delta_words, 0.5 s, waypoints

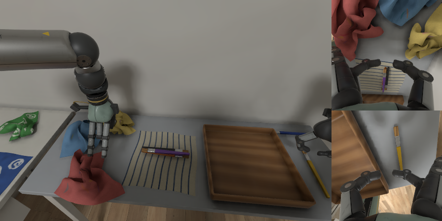R 492 464 317, -1 100 0, 94 1 -34, 23, tips 0 -21 128, 23 102 130, 0 19 130, -23 100 132. L -205 444 392, -1 100 0, 11 0 99, 24, tips 0 22 129, 23 -101 131, 0 -20 130, -23 -102 129. Base. Camera 551, 0 65 76, 100 0 0

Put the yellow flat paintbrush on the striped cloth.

R right 48 down 43 near 5 ccw 9 open 1t500500500i500500500m500501500r500504496 L right 0 open 1t500500500i500498498m500500500r500500500 B500500500
